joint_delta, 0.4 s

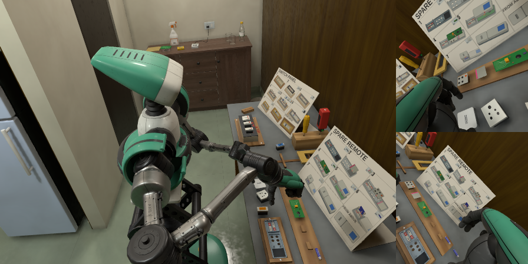R joints 121 87 -106 130 -94 63 -158, 412 -252 317, 1 0 -100, 91 41 1, 66, tips 16 6 125, 23 87 126, 6 87 126, -10 40 66, -21 39 60. L joints 19 15 -48 118 -15 -104 61, 406 52 102, 1 6 -100, -95 -32 -3, 39, tips 15 -10 124, 15 -83 125, 7 -43 74, -10 -40 66, -21 -39 59. Torso joints 325. Base. Camera 213 -852 993, -6 83 -56, 99 0 -10

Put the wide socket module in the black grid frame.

R499501499500500499499501t500500500i500500500m500500500r500500500l500500500 L482473475439475553551499t500500500i500499500m499499500r500500500l500500500 B500500500
